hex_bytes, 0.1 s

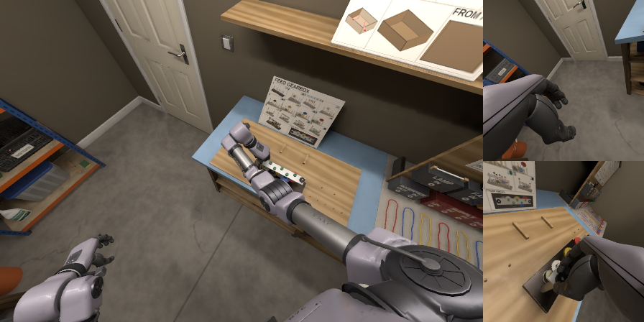R 100 743 420, 0 100 0, 96 0 -26, 18, tips 14 26 125, 21 58 125, 5 60 125, -12 43 56, -28 40 51. L -477 665 -10, 0 100 0, 49 0 -87, 44, tips 15 -18 124, 23 -76 126, 5 -76 125, -13 -76 122, -34 -77 109. Base. Head -29 62. Camera 871, 0 88 47, 100 0 0

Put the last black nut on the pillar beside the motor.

8067F97E37FD7FF6C5CF28008008008008008008008008008008008008008008008008008008008008008AD800800800800800800800800800800800800800800800800800800800800
